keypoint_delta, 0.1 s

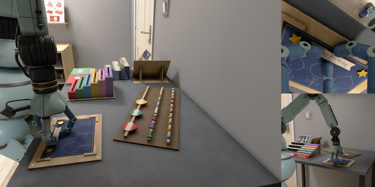R -243 329 412, 1 100 -7, -20 7 98, 22, tips 0 -18 131, 17 9 132, -17 10 132. Base. Camera 336, 1 40 92, 100 -2 0

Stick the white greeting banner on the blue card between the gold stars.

R500500500502500491499501508t500495503i502503501m497503501 B500500500
